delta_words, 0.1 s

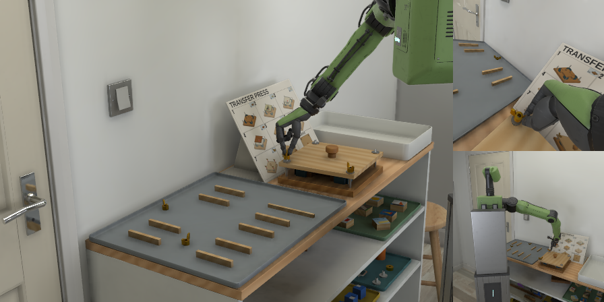R 172 664 2007, -6 98 -20, -98 -2 20, 0, tips 15 39 124, 16 54 126, 6 44 66, -10 42 59. Base. Camera 766, -1 31 95, 100 2 0

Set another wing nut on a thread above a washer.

R left 1 down 1 near 1 open 1t502507498i501492498m500500500r500500500 B500500500
